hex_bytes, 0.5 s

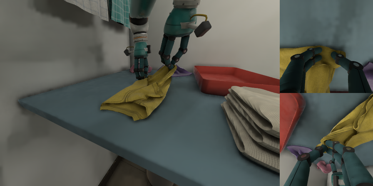R 110 31 345, 2 91 42, -91 19 -37, 0, tips 0 -6 146, 12 6 147, -12 5 148. L 18 103 439, 10 99 -4, 41 -1 91, 22, tips 0 20 145, 12 -19 146, -12 -19 147. Base. Head 17 23. Camera 124, 0 39 92, 100 0 0

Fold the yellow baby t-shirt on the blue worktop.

8A37B68858A770E543FFF800800800800800800800800800800800800800800800D03800800800800800800800800800800800800800800
